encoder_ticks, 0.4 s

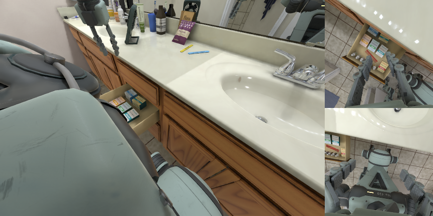R joints 145 15 -91 94 -36 98 -97, 329 46 1092, 0 0 -100, 0 -100 0, 116. L joints 56 128 -50 113 105 -83 40, 286 599 897, 14 15 -98, 73 -69 -1, 41. Torso joints 234. Head 48 49. Camera 120 59 1092, 44 49 -75, 75 -66 0
3700,2216,1008,3119,1641,3160,939,116,2683,3502,1474,3335,3243,1103,2502,41,234,2600,2602

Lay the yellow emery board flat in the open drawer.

3699,2216,1008,3119,1642,3160,939,116,2556,3302,1662,3238,3177,1035,2499,41,234,2600,2602
